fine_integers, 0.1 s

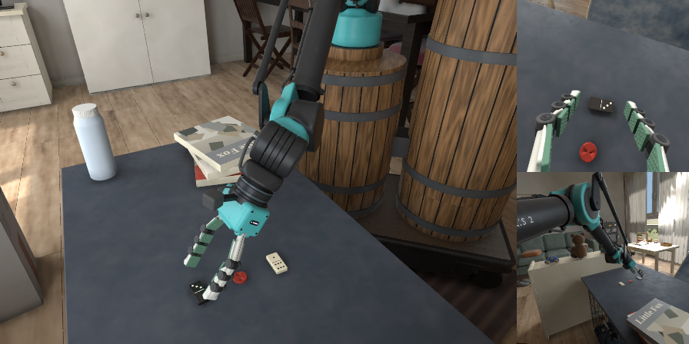R 339 932 64, 40 47 -79, 76 -65 0, 75. Camera 89 1315 545, 29 -80 -53, -94 -33 -3
33873,93179,6380,-24804,-11488,-8583,7453

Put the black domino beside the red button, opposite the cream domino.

32851,92014,10521,-24800,-11488,-8595,7451
